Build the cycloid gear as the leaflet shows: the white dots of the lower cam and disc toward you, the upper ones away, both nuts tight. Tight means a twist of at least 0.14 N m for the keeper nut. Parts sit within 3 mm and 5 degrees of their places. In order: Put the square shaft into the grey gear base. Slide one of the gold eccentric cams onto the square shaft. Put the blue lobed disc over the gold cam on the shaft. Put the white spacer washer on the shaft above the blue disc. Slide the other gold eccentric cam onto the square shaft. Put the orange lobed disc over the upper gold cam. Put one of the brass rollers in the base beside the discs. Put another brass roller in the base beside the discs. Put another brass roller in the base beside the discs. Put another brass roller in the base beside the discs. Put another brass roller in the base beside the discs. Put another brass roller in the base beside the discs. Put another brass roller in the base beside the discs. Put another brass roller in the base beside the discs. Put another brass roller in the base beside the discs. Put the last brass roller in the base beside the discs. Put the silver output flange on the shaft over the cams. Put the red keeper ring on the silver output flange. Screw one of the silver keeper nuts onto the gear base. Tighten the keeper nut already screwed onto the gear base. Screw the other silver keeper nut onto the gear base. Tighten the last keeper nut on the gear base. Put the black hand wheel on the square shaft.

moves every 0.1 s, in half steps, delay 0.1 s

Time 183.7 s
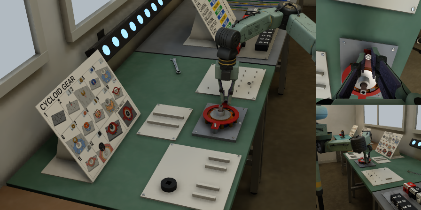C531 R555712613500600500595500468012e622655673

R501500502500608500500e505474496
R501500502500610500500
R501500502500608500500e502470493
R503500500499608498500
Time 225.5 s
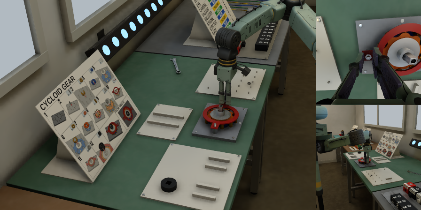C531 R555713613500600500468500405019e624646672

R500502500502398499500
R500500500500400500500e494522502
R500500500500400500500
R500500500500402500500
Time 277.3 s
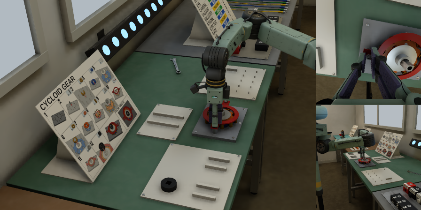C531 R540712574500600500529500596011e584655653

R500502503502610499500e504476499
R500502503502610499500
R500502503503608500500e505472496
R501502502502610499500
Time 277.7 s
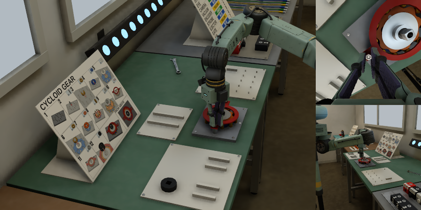C531 R540712574500600500589500545011e585650653

R501502502500610500500e506470495
R501502502500608500500
R501502502502610499500e505468493
R501502502502608499500
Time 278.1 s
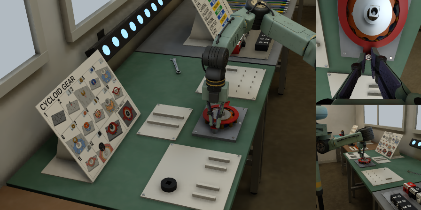C531 R540712574500600500593500464011e586644652

R501502502500610500500e503488497
R501500502500610500500e500502500
R501500502500608500500
R500500500500606500500e498506501
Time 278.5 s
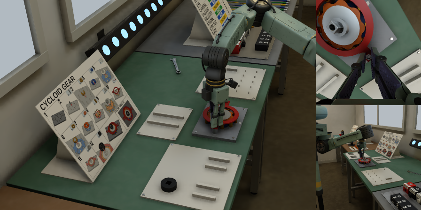C531 R540712574500600500537500407011e587641651

R500500500502608499500
R500500500500608500500
R500500500500610500500e500506503
R498500501500608500500
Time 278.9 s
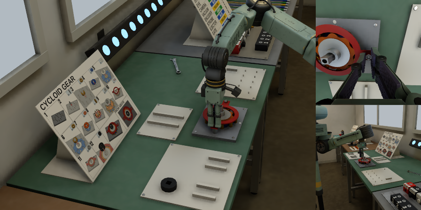C531 R540712574500600500458500409011e587640651

R498500501500608500500
R498500501501610502500e502496499
R498500501501606502500e498508501
R498500501500584500500
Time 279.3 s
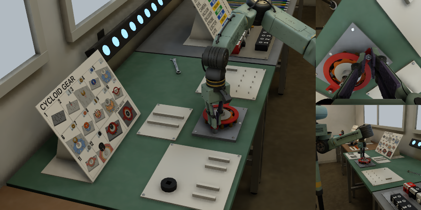C531 R540712574500600500405500470011e587640651

R498500501500562500500
R498500501500534500500
hold
hold
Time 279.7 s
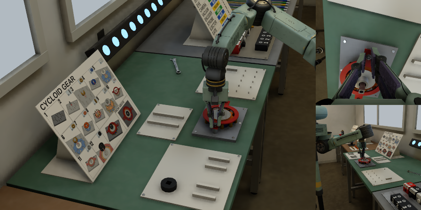C531 R540712574500600500401500516011e587640651

R500500503501500502514
R500500503501500502508
hold
hold
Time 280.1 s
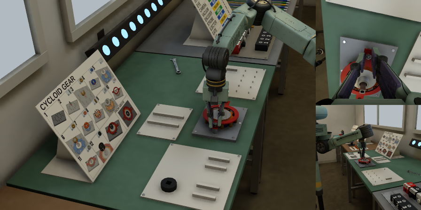C531 R540712574500600500402500518018e587640651

R499500498500494500500
R499500498500476500500
R500500500500454500500e497512503
R500500500500426500500
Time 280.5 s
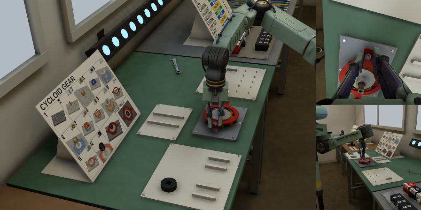C531 R540712574500600500400500510019e587640651

R500500500500406500500e495522504
R500500500502396499500
R500500500502396499500
R500500500499394498500e495524504
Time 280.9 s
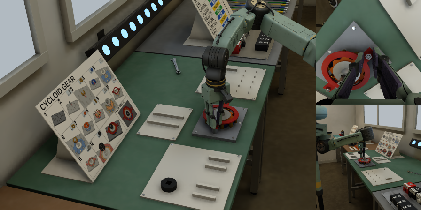C531 R540712574500600500416500446019e586645652

R500502500500392500500
R500500500500394500500
R500500500500396500500e496522501
R500500500500396500500
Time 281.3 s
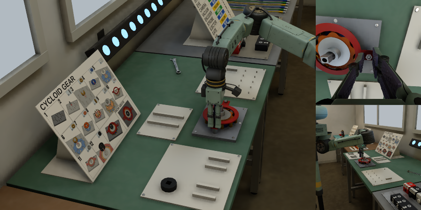C531 R540712574500600500480500402019e585652653

R500500500500392500500e497520503
R500502500500392500500
R500500500500394500500e496516498
R500500500500396500500
